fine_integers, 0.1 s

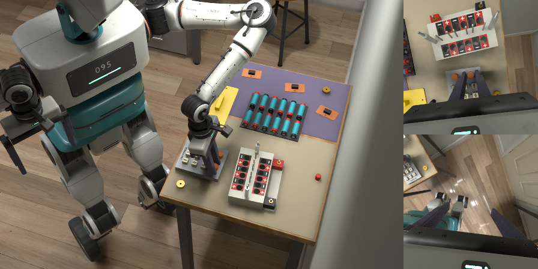R 259 -240 293, 0 0 -100, 0 -100 0, 128. L 407 178 39, 17 12 -98, 56 -83 0, 27. Base. Camera 1114 -363 1384, -49 35 -80, 59 80 -2
25935,-23971,29331,-31411,-1,-1,12800,40735,17765,3936,-29281,-8960,-3061,2658,0,0,0

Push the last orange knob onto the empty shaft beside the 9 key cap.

25917,-23970,29301,-31411,0,-1,12800,40718,17759,4007,-29299,-8959,-3037,3385,-2,6,1
